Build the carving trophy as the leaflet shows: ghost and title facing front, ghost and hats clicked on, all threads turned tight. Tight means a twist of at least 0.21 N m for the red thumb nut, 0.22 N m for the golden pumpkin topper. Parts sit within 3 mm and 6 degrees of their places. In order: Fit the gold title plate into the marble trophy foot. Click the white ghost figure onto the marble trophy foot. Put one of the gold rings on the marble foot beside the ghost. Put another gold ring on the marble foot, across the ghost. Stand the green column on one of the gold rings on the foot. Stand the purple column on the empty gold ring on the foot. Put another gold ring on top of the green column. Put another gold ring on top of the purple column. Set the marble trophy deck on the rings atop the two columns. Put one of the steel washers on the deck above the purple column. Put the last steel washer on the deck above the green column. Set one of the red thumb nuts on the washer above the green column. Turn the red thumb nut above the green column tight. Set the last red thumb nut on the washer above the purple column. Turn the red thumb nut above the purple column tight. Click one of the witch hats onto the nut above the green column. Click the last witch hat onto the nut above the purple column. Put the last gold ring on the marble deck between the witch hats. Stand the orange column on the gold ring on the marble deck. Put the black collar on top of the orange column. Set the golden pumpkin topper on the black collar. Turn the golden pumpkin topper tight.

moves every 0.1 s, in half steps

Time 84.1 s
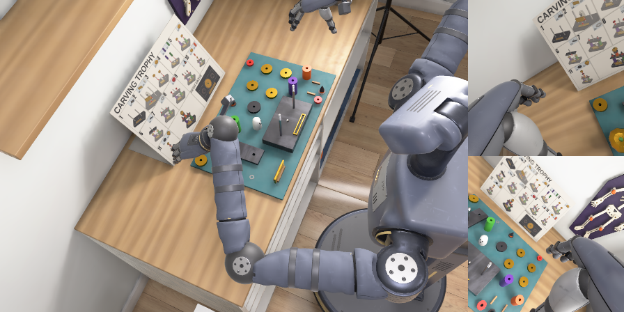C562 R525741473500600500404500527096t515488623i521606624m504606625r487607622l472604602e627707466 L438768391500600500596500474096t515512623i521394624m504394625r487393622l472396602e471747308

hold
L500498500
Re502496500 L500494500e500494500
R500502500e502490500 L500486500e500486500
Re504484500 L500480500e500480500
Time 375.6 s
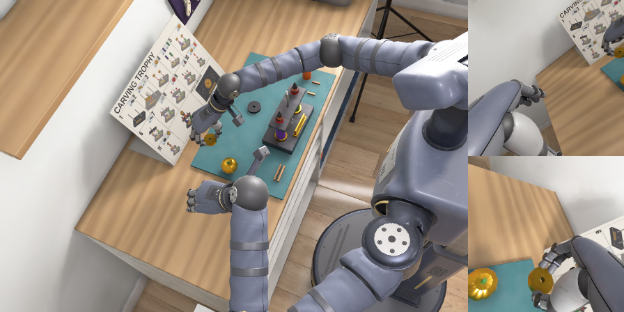C562 R442794420499600500407499463033t515523624i524571625m506571625r490541557l479540552e539747458 L458738341500600500591500458096t515512623i521394624m504394625r487393622l472396602e480717254

R586432531
R588438533t501519495m500490497r500502499l500501499
R592444533
R594446533
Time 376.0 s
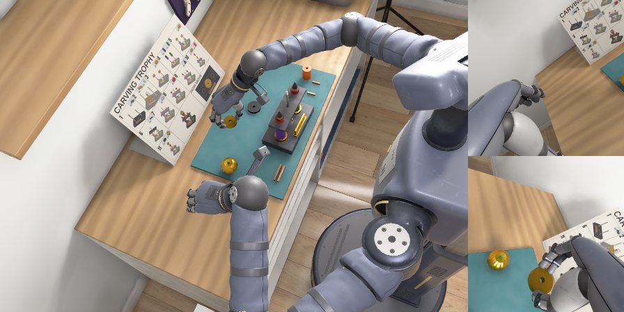C562 R460780427499600500407499463033t515523624i524571625m506571625r490543556l478542551e554744471 L458738341500600500591500458096t515512623i521394624m504394625r487393622l472396602e480717254

R596450533e580470552
R596452535
R598456536
R600462536
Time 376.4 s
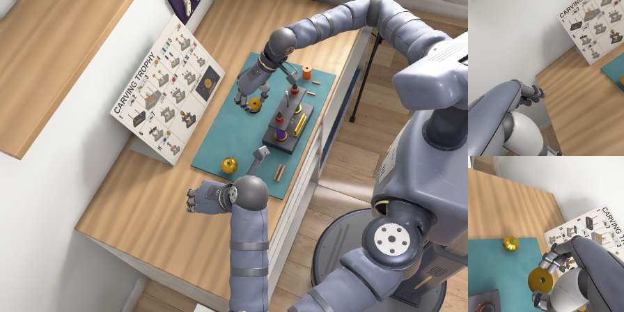C562 R481770434499600500407499463033t515523624i524571625m506571625r490543556l478542551e572737482 L458738341500600500591500458096t515512623i521394624m504394625r487393622l472396602e480717254

R600470536
R594476535
R572490528
R547502518
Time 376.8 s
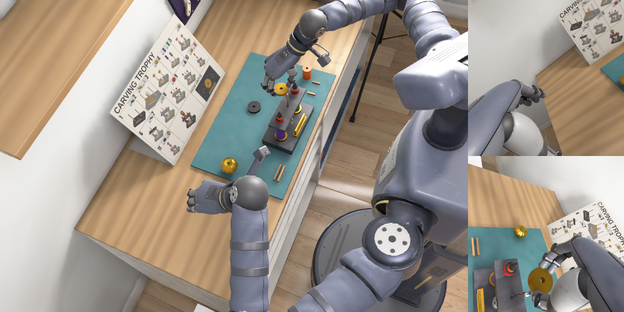C562 R500765441499600500407499463033t515523624i524571625m506571625r490543556l478542551e592731486 L458738341500600500591500458096t515512623i521394624m504394625r487393622l472396602e480717254

R521506508
hold
hold
hold
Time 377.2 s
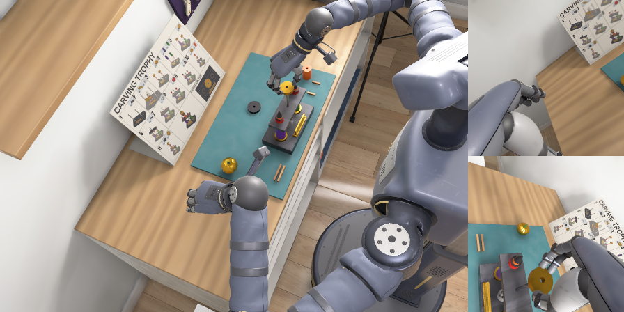C562 R503766442500600500407500463033t515523624i524571625m506571625r490543556l478542551e596730486 L458738341500600500591500458096t515512623i521394624m504394625r487393622l472396602e480717254

R500510500
R500518500
R500520500
R500522500
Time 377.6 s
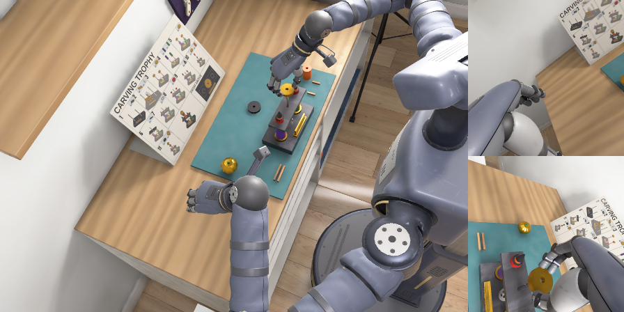C562 R503769442500600500407500463033t515523624i524571625m506571625r490543556l478542551e596731486 L458738341500600500591500458096t515512623i521394624m504394625r487393622l472396602e480717254

R500542500
R500562500
R500574500
R500572500t501518496
